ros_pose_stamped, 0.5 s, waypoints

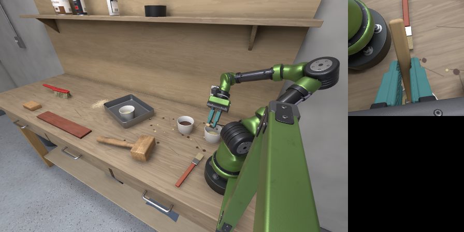R 115 -139 140, 6 64 -77, 100 -9 0, 17. Camera 20 422 564, 38 -73 -57, -89 -46 0
pose: {position: {x: 0.1151, y: -0.1392, z: 0.1396}, orientation: {x: -0.692, y: -0.636, z: -0.253, w: 0.231}}
gripper: {position: 0.0169}

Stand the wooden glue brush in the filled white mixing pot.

pose: {position: {x: 0.1156, y: -0.1395, z: 0.1042}, orientation: {x: -0.693, y: -0.636, z: -0.252, w: 0.229}}
gripper: {position: 0.0000}
